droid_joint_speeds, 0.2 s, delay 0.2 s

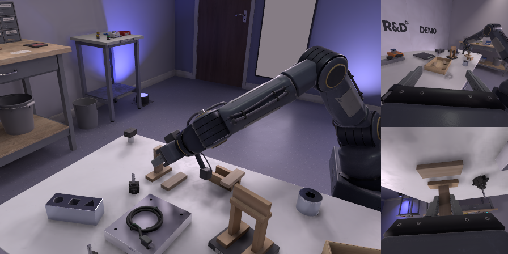R joints 20 40 -34 63 -45 54 89, 412 -727 53, -23 -70 -68, 95 -32 0, 27. L joints 15 2 -15 125 72 78 45, 387 175 185, 45 -89 -7, -89 -45 0, 110. Torso joints 405. Base. Camera 1036 -404 493, -84 -32 -43, -37 93 3

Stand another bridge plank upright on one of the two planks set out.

[0.00, 0.00, 0.00, 0.00, 0.00, 0.00, 0.00, 0.59, 0.00, 0.00, 0.00, 0.00, 0.00, 0.00, 0.00, 0.00, 0.000, 0.000, 0.000, 0.00]
